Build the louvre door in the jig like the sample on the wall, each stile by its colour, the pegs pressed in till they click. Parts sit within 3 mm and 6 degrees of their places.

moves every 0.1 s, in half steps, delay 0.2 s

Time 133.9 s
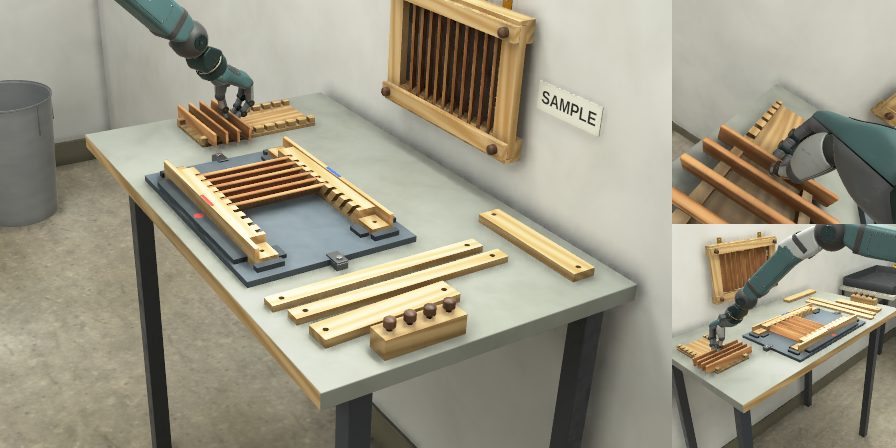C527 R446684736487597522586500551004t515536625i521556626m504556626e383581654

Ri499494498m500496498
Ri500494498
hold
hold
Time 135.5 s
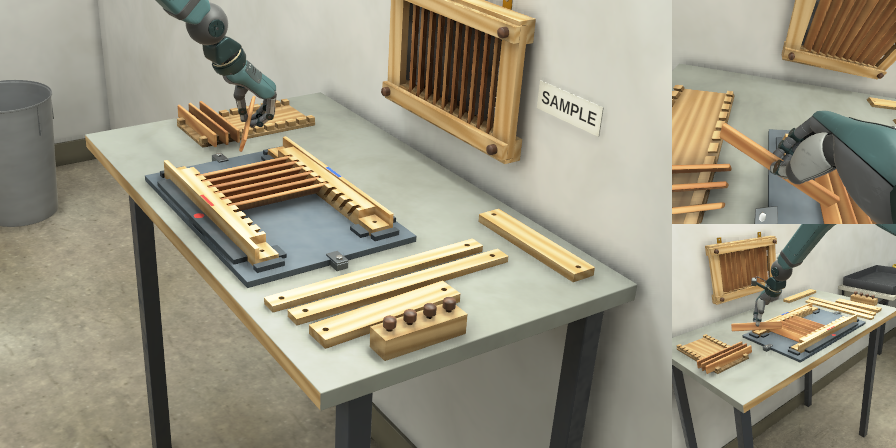C527 R461671691477591534597525499003t515539624i521556625m504556625e389559634

R546502360502552521500
R546500360502552521500
R543500362503552519500
R543502362503554519500
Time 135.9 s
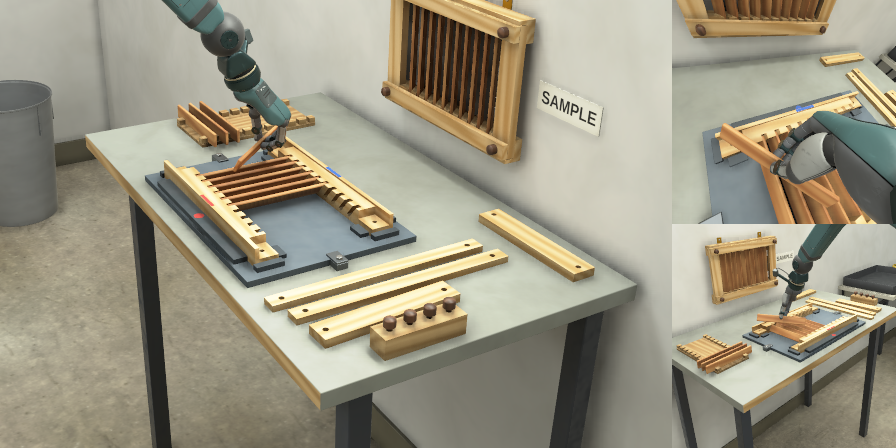C527 R471670660479586546583541462003t515539624i521556625m504556625e395555619

R543502362503554517500
R543502365503554517500
R536506379503548515500
R528512401502538513500
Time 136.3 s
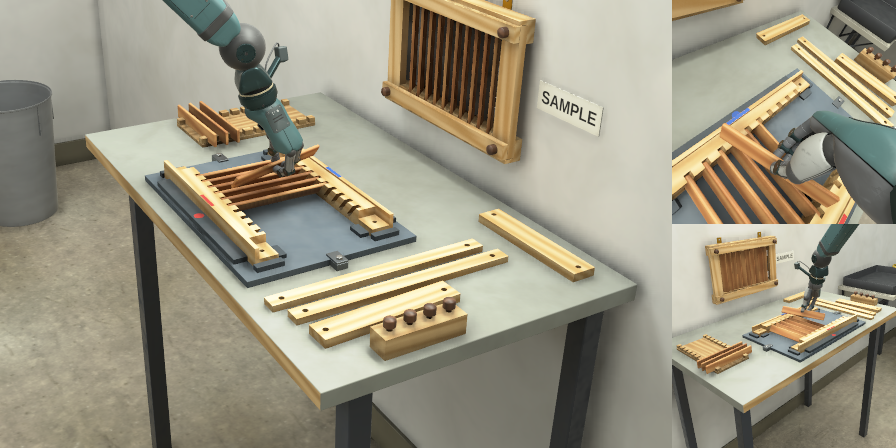C527 R478670637487583554561550438003t515539624i521556625m504556625e399556610

R517522440501522508500
R506526477501510504500
R499520496t500510497
hold
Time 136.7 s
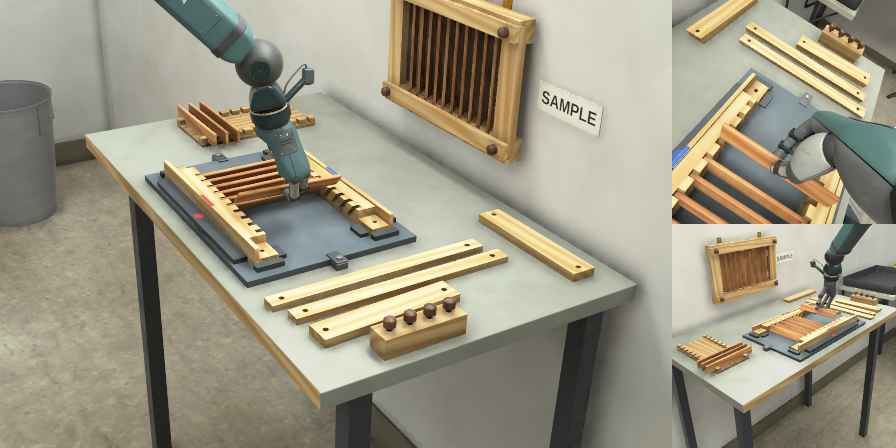C527 R484674620493581558541555427003t515539624i521556625m504556625e403560601

hold
R500500500
hold
hold
hold
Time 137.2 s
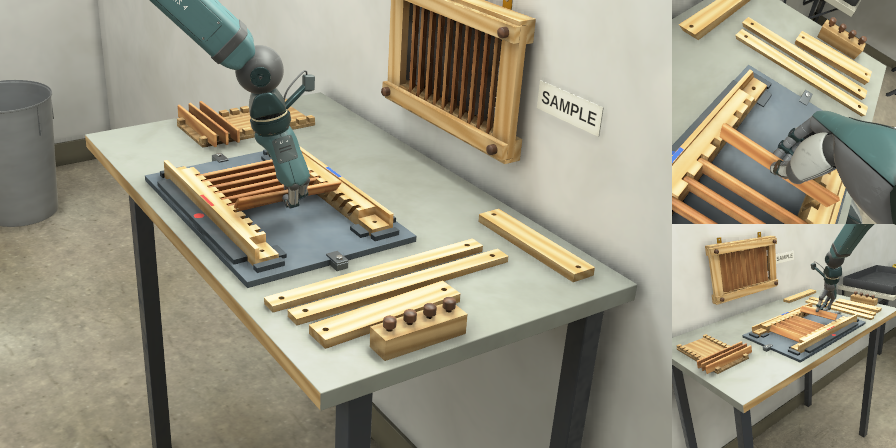C527 R484675620493581558540555427003t515538625i521556625m504556625e404562601

hold
R499502506499496496500
R496504509499492492500
R494508511
R494510509
R494512509
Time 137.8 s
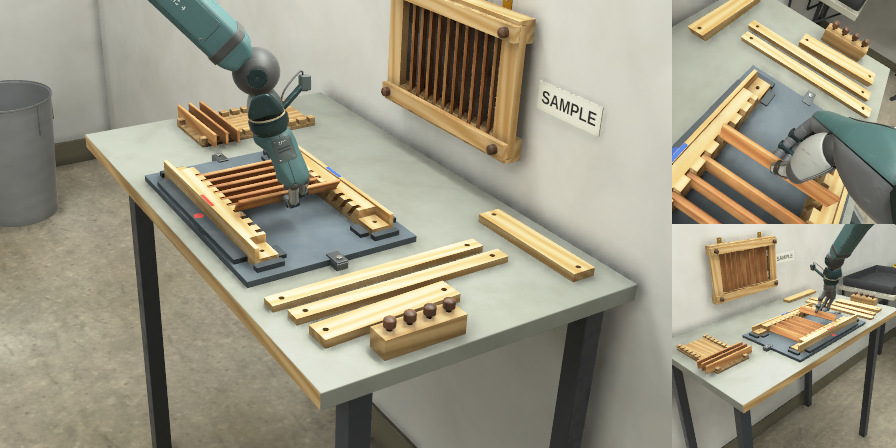C527 R483676621494582558545554429003t515538625i521556625m504556625e403561601

R496510509
R501508508500502500500
R505506507
R507504507
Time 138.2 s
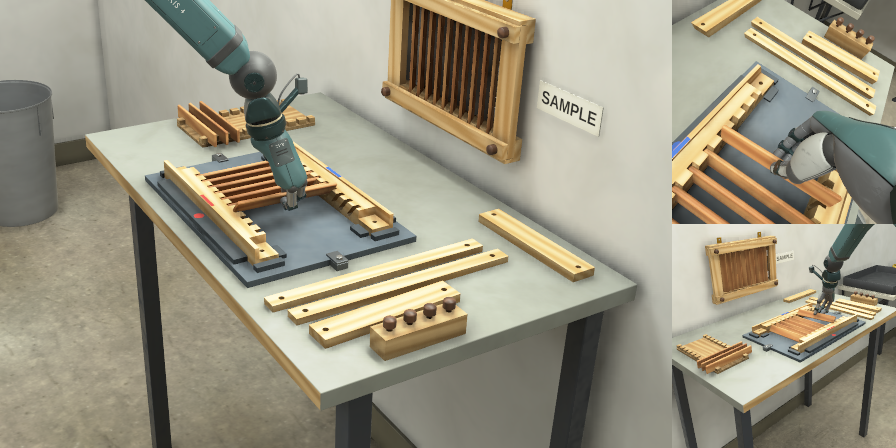C527 R482678623494581558545554429003t515538625i521556625m504556625e404562602

R507504507500500498500
R500510510
R496516513
R491522515500500500500
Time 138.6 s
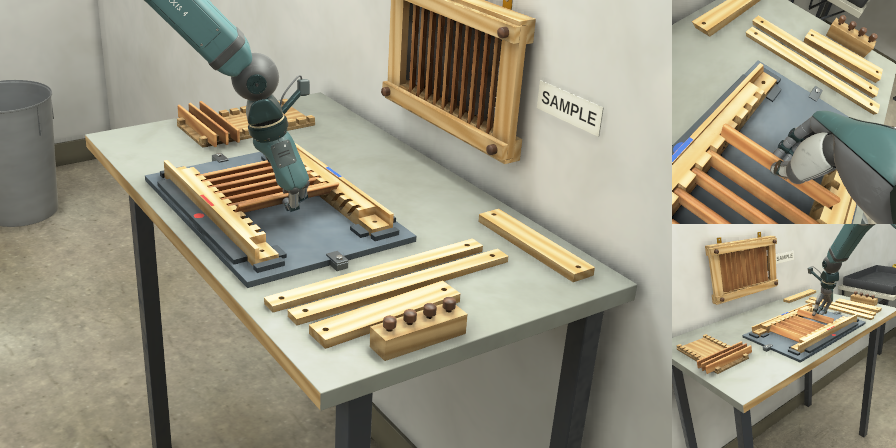C527 R483679624495581558545554429003t514538625i521556625m504556625e404563603

R491522515
R494516511
R497508506500500500500
hold
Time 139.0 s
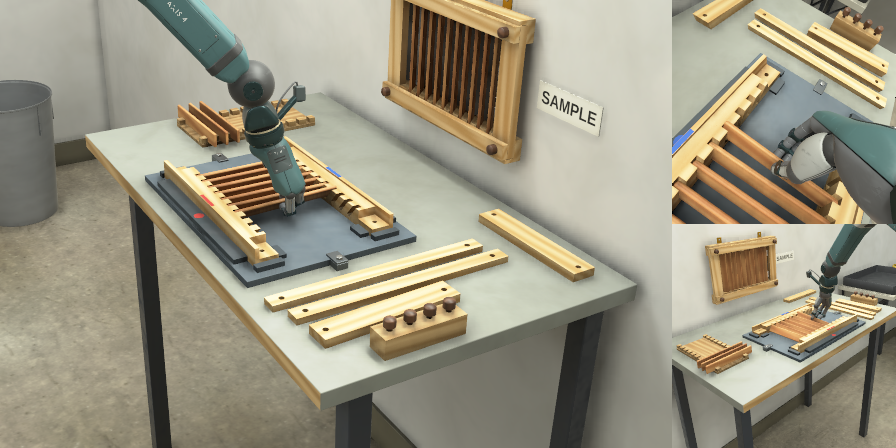C527 R481683627495581559545554429003t513538624i521556625m504556625e405565604

hold
hold
Rt502508497i500496498m500498499
Rt501503500i500499500m500499500
Rt500499500i500501500m500501500
